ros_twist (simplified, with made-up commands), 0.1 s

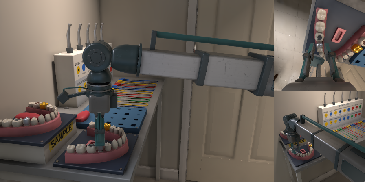R 753 143 932, 4 1 -100, 35 -94 0, 28. Base. Camera 538 674 1241, 19 -94 -30, -98 -20 -1

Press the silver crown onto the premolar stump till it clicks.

twist: {linear: {x: 0.000, y: 0.000, z: 0.000}, angular: {x: 0.00, y: 0.00, z: 0.00}}
gripper: {position: 0.000}
cmd_vel: {linear: {x: 0.000, y: 0.000}, angular: {z: 0.00}}
